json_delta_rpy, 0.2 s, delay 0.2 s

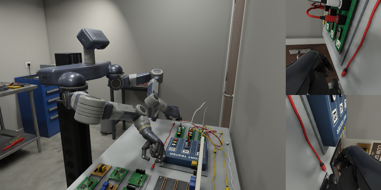R 489 -267 32, -1 -70 -72, 100 -1 -1, 9, tips 17 30 106, 18 65 108, 6 43 74, -10 41 66, -22 40 59. L 494 230 33, 1 69 -72, -100 1 0, 9, tips 17 -30 106, 18 -65 108, 7 -43 74, -10 -40 67, -21 -39 59. Base. Camera 684 -921 508, -32 91 -26, 94 33 0

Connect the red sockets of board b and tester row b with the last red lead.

{"right": {"position": {"x": -4.2, "y": 0.1, "z": -14.8}, "rotation": {"roll": 0.5, "pitch": -0.5, "yaw": 0.0}}, "left": {"position": {"x": -5.1, "y": -0.1, "z": -14.7}}}
